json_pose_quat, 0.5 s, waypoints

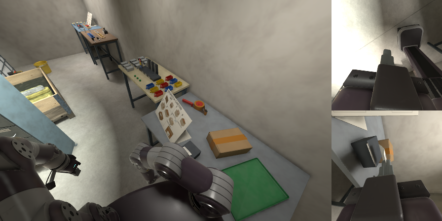R 328 -193 147, 38 -91 -17, 7 -16 99, 0. L 327 363 292, 1 0 -100, -35 -94 0, 0. Base. Camera 19 -19 962, 66 -18 -73, -26 -97 0
{"right": {"position": [0.328, -0.193, 0.147], "rotation": [0.631, 0.751, 0.149, 0.125], "gripper": 0.000}, "left": {"position": [0.327, 0.363, 0.292], "rotation": [0.000, -0.984, 0.176, -0.003], "gripper": 0.000}, "base": [0.000, 0.000, 0.000]}

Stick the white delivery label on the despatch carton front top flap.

{"right": {"position": [0.329, -0.360, 0.183], "rotation": [0.591, 0.805, 0.045, 0.031]}, "left": {"position": [0.328, 0.363, 0.292]}}
